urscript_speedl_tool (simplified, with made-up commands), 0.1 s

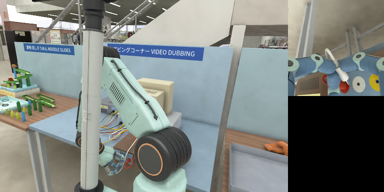R -106 599 715, 55 81 21, 13 -33 94, 6, tips 0 -9 131, 12 8 132, -9 1 131. Base. Camera 622, 1 29 96, 100 -4 0

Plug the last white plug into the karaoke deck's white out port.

speedl(in_tool([-0.004, 0.031, 0.009, 0.00, 0.00, 0.00]), a=5)
rq_move(255)
set_thumb([0.000, 0.000, 0.000])
set_index([0.000, 0.000, 0.000])
set_middle([0.000, 0.000, 0.000])
set_base([0.000, 0.000, 0.00])
